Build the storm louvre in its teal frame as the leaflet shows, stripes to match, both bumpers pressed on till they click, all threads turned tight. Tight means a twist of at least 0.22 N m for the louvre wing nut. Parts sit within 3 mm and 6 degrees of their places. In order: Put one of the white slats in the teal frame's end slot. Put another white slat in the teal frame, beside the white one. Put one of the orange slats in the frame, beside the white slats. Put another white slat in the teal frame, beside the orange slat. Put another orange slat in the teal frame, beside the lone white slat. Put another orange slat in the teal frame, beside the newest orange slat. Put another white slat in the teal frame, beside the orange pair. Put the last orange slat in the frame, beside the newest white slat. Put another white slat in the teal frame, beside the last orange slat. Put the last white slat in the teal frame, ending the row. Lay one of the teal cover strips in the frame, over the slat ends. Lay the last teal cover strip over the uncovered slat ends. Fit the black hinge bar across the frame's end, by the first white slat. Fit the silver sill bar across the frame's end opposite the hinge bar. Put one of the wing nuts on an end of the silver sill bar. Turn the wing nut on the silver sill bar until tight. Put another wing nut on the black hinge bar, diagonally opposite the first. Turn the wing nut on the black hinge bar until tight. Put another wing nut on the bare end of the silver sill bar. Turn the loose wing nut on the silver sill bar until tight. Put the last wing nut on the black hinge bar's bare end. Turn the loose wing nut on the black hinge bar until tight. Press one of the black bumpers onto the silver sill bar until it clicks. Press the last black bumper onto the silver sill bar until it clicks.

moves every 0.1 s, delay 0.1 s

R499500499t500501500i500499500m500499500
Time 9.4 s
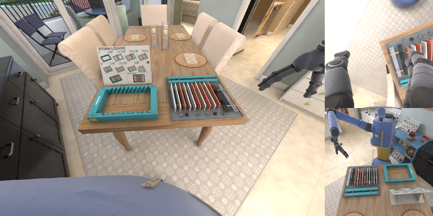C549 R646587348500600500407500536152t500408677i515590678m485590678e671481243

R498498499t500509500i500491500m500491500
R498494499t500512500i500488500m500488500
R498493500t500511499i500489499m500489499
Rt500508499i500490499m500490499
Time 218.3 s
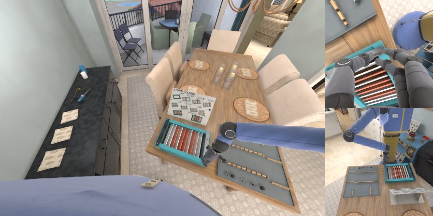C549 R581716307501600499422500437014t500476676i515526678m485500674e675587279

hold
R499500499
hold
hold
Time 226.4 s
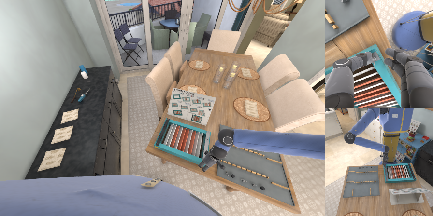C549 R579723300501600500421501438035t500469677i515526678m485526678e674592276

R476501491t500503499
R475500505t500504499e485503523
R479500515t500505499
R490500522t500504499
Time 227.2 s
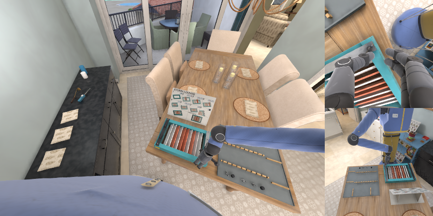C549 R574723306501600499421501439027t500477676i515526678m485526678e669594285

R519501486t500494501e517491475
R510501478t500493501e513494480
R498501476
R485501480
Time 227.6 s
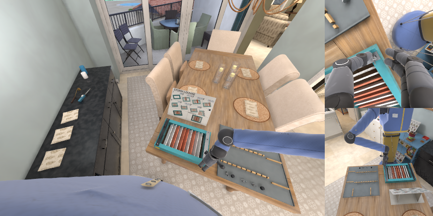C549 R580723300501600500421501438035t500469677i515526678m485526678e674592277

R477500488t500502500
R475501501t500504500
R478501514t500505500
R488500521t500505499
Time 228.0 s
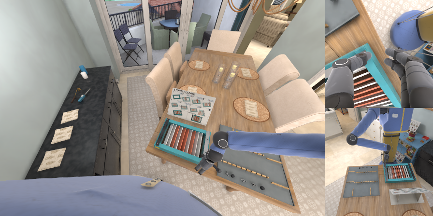C549 R572723297501600500421501439035t500469677i515526678m485526678e670596281

R500500524
R511500519e507487496
R519500513
R517500505t500496501
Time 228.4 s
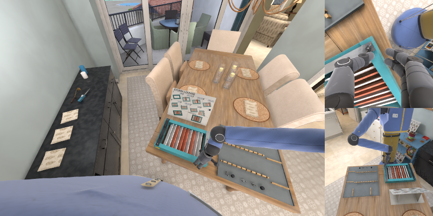C549 R573723305501600500421501439027t500476675i515526678m485526678e668595285

R511501499t500495502
R506501498t500493502
Rt500493502
Rt500492502
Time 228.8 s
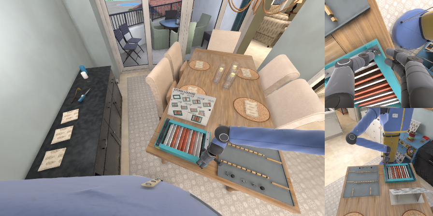C549 R577723306501600500421500438028t500475676i515526678m485526678e671593281

hold
R500501500t500503500i500496500m500496500
R500501500t500506499i500495500m500495500
R501501501t500507499i500495500m500495500
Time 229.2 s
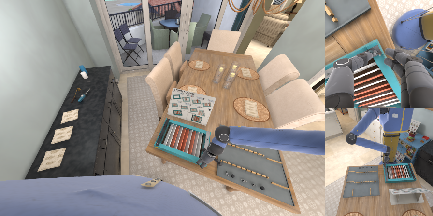C549 R577723306501600500421501438031t500471677i515524678m485525678e671593281

R502500501t500507499i500495500m500495500
R502500501i500495500m500495500
R502500501t500506500i500497500
R502500501500504500500t500504499
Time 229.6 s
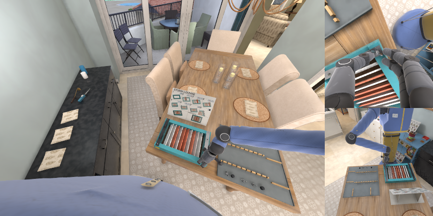C549 R578723306501600500421501438020t500476677i515518678m485518678e672592280

R502500502500521500500t500508497i500495498m500495498
R503501502500540500500t500511496i500492498m500493498e503502492
R503501500500548499500t500508497i500494498m500495498
R502500499500548500500t500504499i500499500m500499500
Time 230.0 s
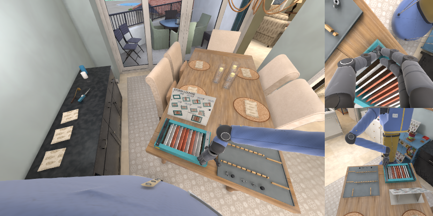C549 R580724308501600500404501472008t500483675i515514677m485513676e673593278

R501500499500547500500t500502500m500502501
R501500498500545500500t500501500i500502501m500503501e504503490
R501500498501544499500i500502501m500503501
R500500497501542499500t500501500i500503501
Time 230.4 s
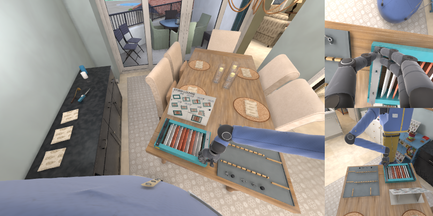C549 R581723308501600499407501538009t500482676i515514677m485514677e674596275

R500500497500540500500t500499500m500502501e504503490
R500500497500538500500
R499500497500537500500
R499500497500533500500m500501500e504501492
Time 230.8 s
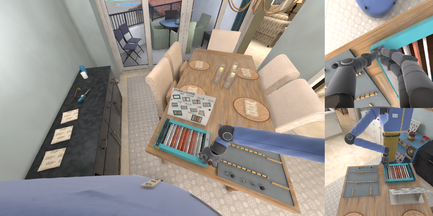C549 R582723307501600499442501582010t500483676i515515677m485516678e674598272

R499500498500522500500
hold
hold
Ri500502501
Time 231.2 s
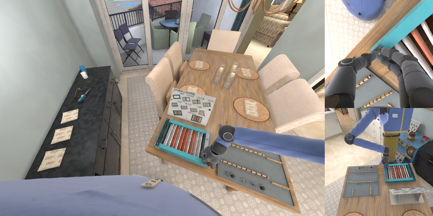C549 R582723306501600499463501593011t500483676i515515677m485517678e675599270

R498500499500504500500
R498500498500515500500
R499500497500526500500t500499501
R499500497500530500500
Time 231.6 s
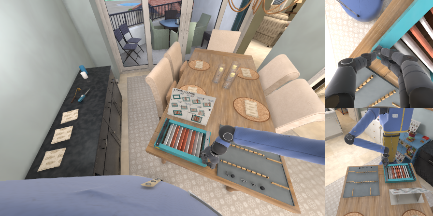C549 R582723306501600499476501597011t500482676i515515677m485517678e675599270

R499500498501527500500e503498494
R498501499501517500500
R498501499500507500500
hold
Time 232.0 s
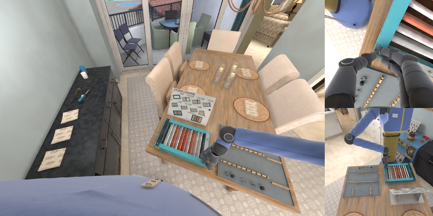C549 R583724306501600500504500600010t500483676i515515678m485517678e675600269

hold
R498500501500491500500
R498498501500481500500
R498492501500484500500
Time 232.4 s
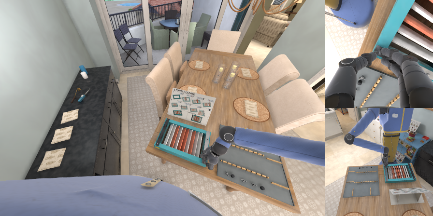C549 R582723306501600500494501600011t500483676i515515678m485517678e675600269

R499484500500491500500i500502500m500501500
R504481498500498499500t500496500i500504500m500504500
R510483495500502499500t500491500i500509500m500509500
R520491490500506500500t500488500i500512500m500512500
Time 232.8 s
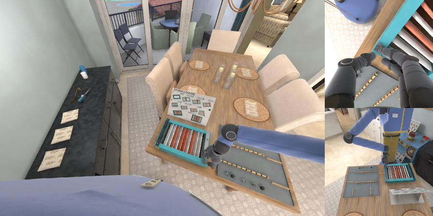C549 R584717305501600500483500599017t500480677i515519678m485519678e677597269

R530498485500509500500e521485461
R538501481500511500500t500495500e523484452
R542502480500511500500e522484446
R543504480500512500500i500501500e520485443
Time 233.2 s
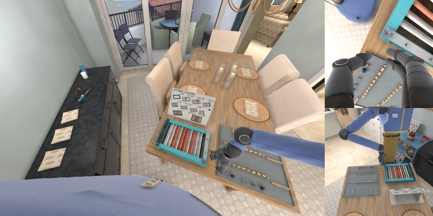C549 R598715299501600500496500600038t500469677i515529678m485529678e684591255

R542507481500512500500e516486446
R539516482500511500500e513490450
R535523484500509500500e509495457
R527526488501507500500e504499469
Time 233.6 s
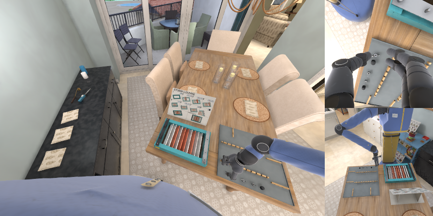C549 R616720292501600499513501599039t500469677i515530678m485530678e690587234

R519527491501506500500
R512524494
R507518495500502500500
R503509498
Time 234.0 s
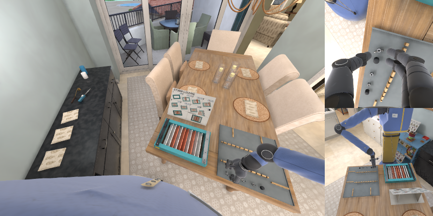C549 R623731288500600499520501598039t500469677i515530678m485530678e691588226

hold
hold
hold
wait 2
R499507500
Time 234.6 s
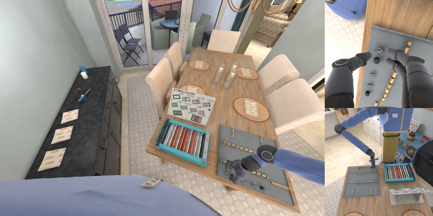C549 R624732288500600499520501598039t500469677i515530678m485530678e691589225

R499513501501499500500
R499515501
R499512500
R499508499
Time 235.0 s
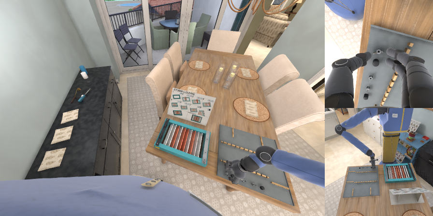C549 R624736288500600500520500598039t500469677i515530678m485530678e690591225

R499505499
hold
hold
Rt500504500i500496500m500496500
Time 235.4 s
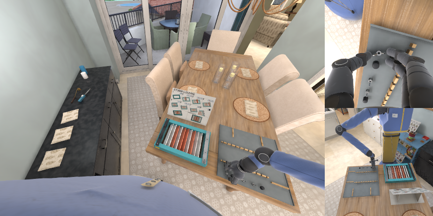C549 R624739288500600500520500598039t500469677i515530678m485530678e690592226

Rt500505500i500495500
Rt500505500i500495500m500496500
Rt500505500i500495500m500496500
Rt500506500i500495500m500496500
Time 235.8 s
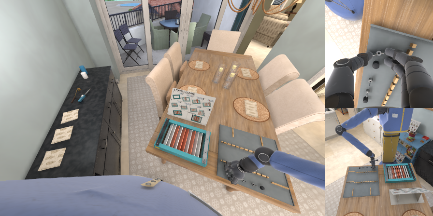C549 R624739288500600500520500598031t500472677i515525678m485526678e690592226

Rt500501500i500499500m500496501
Ri500500499m500496500
Rm500495500
Rm500494499
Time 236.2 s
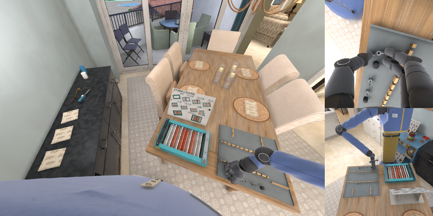C549 R624739288500600500520500598028t500472677i515525678m485521678e690592226

Rm500495500
Rm500495500
Rm500496500
Rm500495500
